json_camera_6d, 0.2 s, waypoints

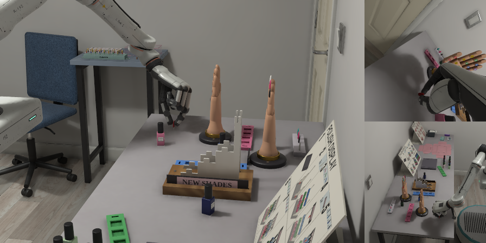R -30 -4 1786, -9 100 3, 97 9 -22, 0, tips 21 54 175, 23 78 177, 9 63 97, -14 58 86, -31 57 78. Base. Camera 627, -1 -94 -33
{"arm": {"position": [-0.030, -0.004, 1.786], "rotation": [0.217, -0.008, 0.976, 0.972, 0.090, -0.215], "gripper": 0.000, "thumb": [0.021, 0.054, 0.175], "index": [0.023, 0.078, 0.177], "middle": [0.009, 0.063, 0.097], "ring": [-0.014, 0.058, 0.086], "little": [-0.031, 0.057, 0.078]}, "base": [0.000, 0.000, 0.000]}

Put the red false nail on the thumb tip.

{"arm": {"position": [-0.030, 0.000, 1.787], "rotation": [0.217, -0.009, 0.976, 0.972, 0.090, -0.215], "gripper": 0.000, "thumb": [0.022, 0.054, 0.175], "index": [0.023, 0.079, 0.177], "middle": [0.009, 0.063, 0.097], "ring": [-0.014, 0.059, 0.086], "little": [-0.030, 0.057, 0.078]}, "base": [0.001, 0.000, -0.001]}
